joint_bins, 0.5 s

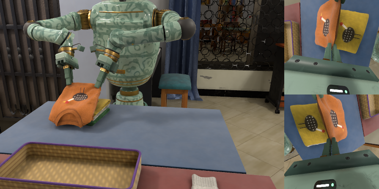R joints 90 36 -91 107 -141 73 -37, 553 -80 145, 43 29 -85, 89 -1 45, 4. L joints 95 31 -98 105 -138 69 -31, 548 52 143, 42 -29 -86, -90 1 -44, 5. Torso joints 293. Base. Camera 1444 499 437, -91 -26 -32, -27 96 0

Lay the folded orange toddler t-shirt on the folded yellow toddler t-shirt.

117 134 121 149 100 128 150 0 117 133 121 149 98 129 152 0 128 128 128 128
